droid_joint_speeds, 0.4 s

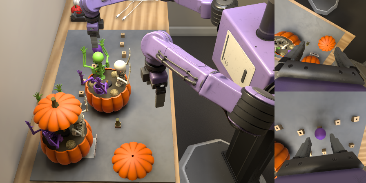R joints 82 64 94 66 -60 -103 -130, 560 -512 115, 1 0 -100, -26 -96 0, 60. L joints 129 21 70 101 96 97 -138, 424 16 292, 0 0 -100, 0 100 0, 94. Torso joints 772. Base. Camera 638 666 1100, -15 -63 -76, -97 25 -2

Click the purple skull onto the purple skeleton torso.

[-0.01, -0.01, -0.01, -0.01, -0.01, 0.02, -0.01, 0.36, 0.00, 0.00, 0.00, 0.00, 0.00, 0.00, 0.00, 0.00, 0.000, 0.000, 0.000, 0.000]
